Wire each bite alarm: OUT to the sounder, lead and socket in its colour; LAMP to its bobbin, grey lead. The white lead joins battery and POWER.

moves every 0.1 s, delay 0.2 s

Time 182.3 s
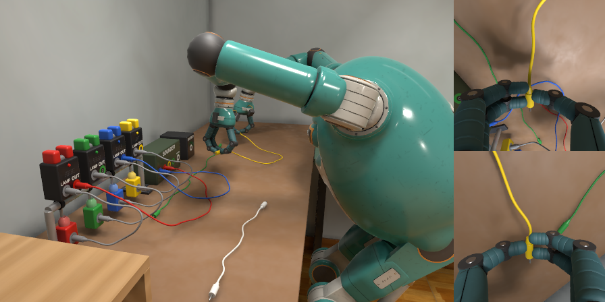C517 R514592613481598506411485458003t500488629i512507630m488510630e594516632 L494584517490599488574500433003t500511629i512491629m488491631e490506452

R477498449498485503500 L485489478500512500500
R478498449498485503500 L485489478500512500500e502495472
R478497449497485502500 L486489478500513500500e504493473
R478497450497486502500e460507486 L486488478500513500500
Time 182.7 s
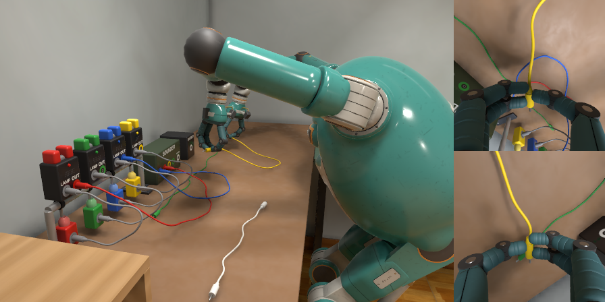C517 R504592591477597499423481440003t500488629i512507630m488510630e580521631 L488580508487599490561500421003t500511629i512491629m488491631e490504441

R478498450497486502500e459505484 L485488478500512500500
R478498449497485502500 L485489478500512501500
R478498450497485502500 L486490478499512501500
R477496450497485502500 L486488478499512500500
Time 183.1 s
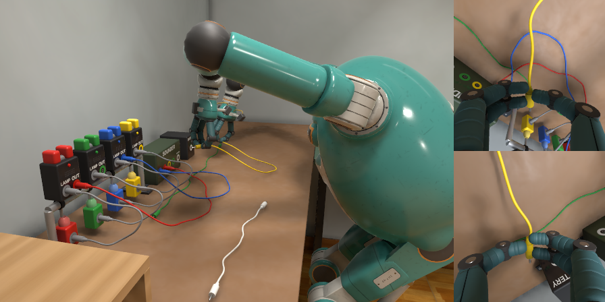C517 R494590569475596490438476425003t500488629i512507630m488510630e563524626 L481574499486599493545500411003t500511629i512491629m488491631e491502429

R478498450497485501500 L485488478500512500500
R478498449497485501500e465505471 L485489478500512500500
R477498449497485502500 L485489478500512501500
R476499451497486502500 L486489478500512501500
